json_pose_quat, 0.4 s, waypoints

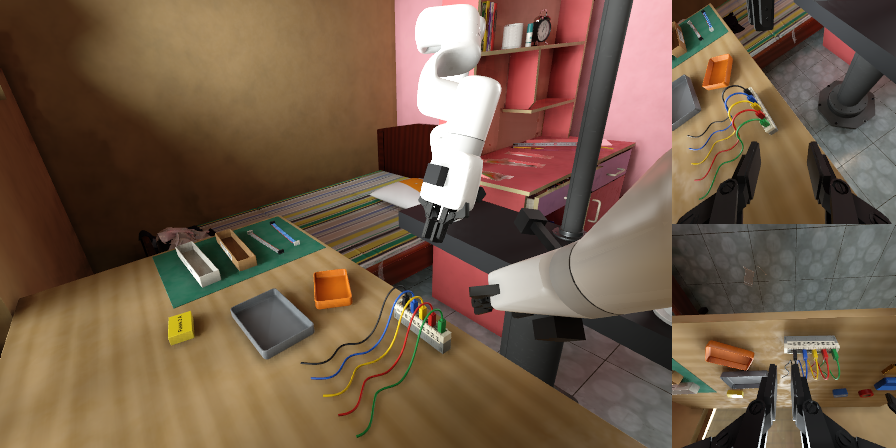R 450 30 163, 38 2 -92, -6 100 0, 14. L 521 241 146, -17 -69 -70, -87 44 -22, 50. Camera 893 494 471, -40 -82 -41, -87 48 -9
{"right": {"position": [0.450, 0.030, 0.163], "rotation": [0.194, -0.028, 0.981, 0.006], "gripper": 0.014}, "left": {"position": [0.521, 0.241, 0.146], "rotation": [0.262, 0.446, -0.808, 0.281], "gripper": 0.050}}

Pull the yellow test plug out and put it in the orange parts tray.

{"right": {"position": [0.475, 0.083, 0.121], "rotation": [0.274, -0.035, 0.961, 0.013]}, "left": {"position": [0.539, 0.220, 0.091], "rotation": [0.341, 0.579, -0.641, 0.370]}}
